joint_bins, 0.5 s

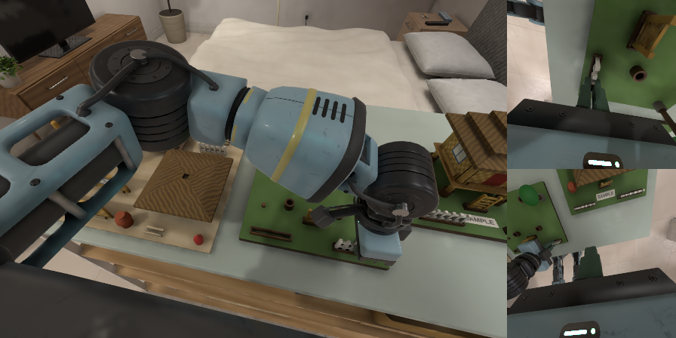R joints 13 129 28 111 128 -84 34, 421 -351 279, 0 -1 -100, -1 -100 1, 0. L joints 122 -8 -102 91 -87 69 8, 382 -155 45, 0 -15 -99, 100 -1 0, 5. Torso joints 387. Base. Head 12 51. Camera 196 15 464, 62 13 -78, 20 -98 0

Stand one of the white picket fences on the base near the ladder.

128 128 128 128 128 128 128 0 127 128 127 128 127 127 128 0 128 128 128 128 128 128
